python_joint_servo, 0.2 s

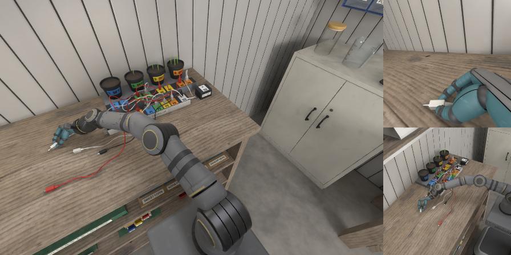R joints -5 72 40 47 27 29 -11, 631 382 13, -24 79 -56, 96 29 0, 0, tips 11 30 104, 17 48 105, 6 36 60. Torso joints 480. Base. Head -30 49. Camera 8 120 570, 57 -34 -75, -51 -86 0
arm.servo_j([-0.082, 1.248, 0.701, 0.814, 0.475, 0.507, -0.192])
arm.gripper.move(0.000)
arm.move_thumb(0.011, 0.030, 0.104)
arm.move_index(0.017, 0.048, 0.105)
arm.move_middle(0.006, 0.036, 0.060)
torso.move(0.480)
base.move(0.000, 0.000, 0.000)
head.move(-0.532, 0.849)

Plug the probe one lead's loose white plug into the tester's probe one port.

arm.servo_j([-0.092, 1.154, 0.641, 0.841, 0.443, 0.539, -0.123])
arm.move_thumb(0.015, 0.048, 0.096)
arm.move_index(0.017, 0.030, 0.097)
arm.move_middle(0.006, 0.036, 0.058)
